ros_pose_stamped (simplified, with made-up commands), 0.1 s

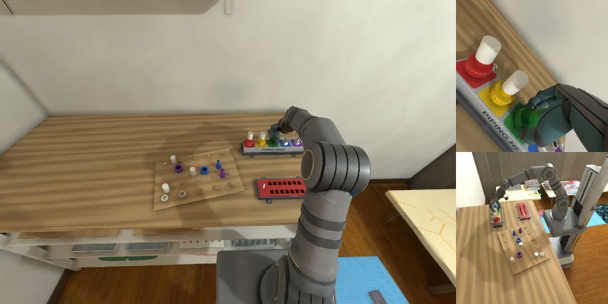R 596 -70 63, -4 -1 -100, 100 5 -4, 26, tips 9 20 104, 21 59 105, 5 59 105. Base. Camera 20 157 583, 70 -2 -72, -3 -100 0
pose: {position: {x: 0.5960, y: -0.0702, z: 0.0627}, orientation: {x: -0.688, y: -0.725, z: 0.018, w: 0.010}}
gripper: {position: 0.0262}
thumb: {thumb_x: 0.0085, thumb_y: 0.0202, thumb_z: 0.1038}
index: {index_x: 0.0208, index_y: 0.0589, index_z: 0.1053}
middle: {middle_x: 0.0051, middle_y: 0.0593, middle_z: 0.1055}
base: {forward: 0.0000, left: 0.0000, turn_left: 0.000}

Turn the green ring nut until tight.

pose: {position: {x: 0.5973, y: -0.0701, z: 0.0640}, orientation: {x: -0.576, y: -0.817, z: 0.008, w: 0.006}}
gripper: {position: 0.0117}
thumb: {thumb_x: 0.0178, thumb_y: 0.0377, thumb_z: 0.0998}
index: {index_x: 0.0189, index_y: 0.0486, index_z: 0.1023}
middle: {middle_x: 0.0044, middle_y: 0.0466, middle_z: 0.1007}
base: {forward: 0.0000, left: 0.0000, turn_left: 0.001}
